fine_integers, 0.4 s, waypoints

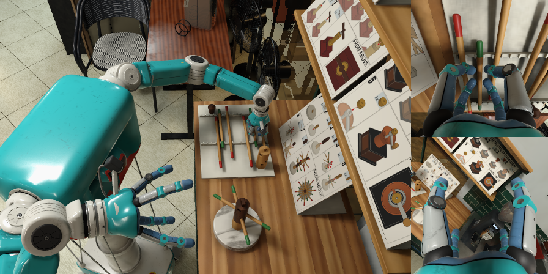R 421 -203 1489, 78 58 -24, 58 -81 -8, 126, tips 0 -73 123, 72 0 123, 0 72 123, -72 0 123. L 495 488 905, 0 0 -100, -42 -91 0, 24, tips 0 20 121, 18 0 120, 0 -17 121, -17 0 121. Base. Camera 543 -461 2054, -17 59 -79, 95 31 2
42127,-20297,148936,-20944,-5987,-16040,12610,0,-7256,12322,7237,0,12328,0,7237,12328,-7238,0,12328,49474,48844,90508,30692,-6672,-39,2376,0,1978,12132,1835,0,12044,0,-1738,12086,-1742,0,12061,0,0,0

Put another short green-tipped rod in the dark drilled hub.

42155,-20336,148927,-20943,-5985,-16042,12610,0,-7253,12323,7235,0,12329,0,7235,12329,-7235,0,12329,49433,49095,87406,30702,-6675,-12,3133,0,2268,12271,2239,0,12259,0,-2241,12289,-2251,0,12264,5,5,1
